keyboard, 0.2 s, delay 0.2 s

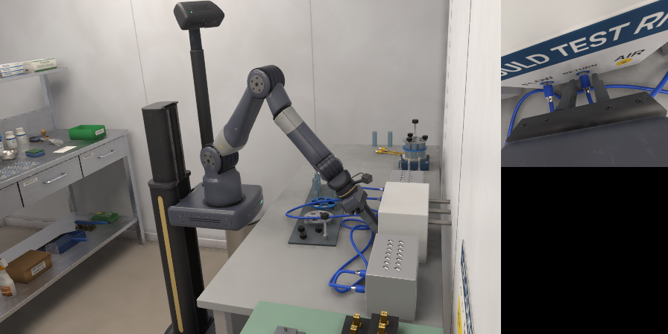R 329 638 1278, 57 80 -21, -35 0 -94, 31. Base. Camera 692, -3 31 95, 100 9 0

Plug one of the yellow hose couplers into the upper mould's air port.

> a18 r27 w14 k1 q4 j1
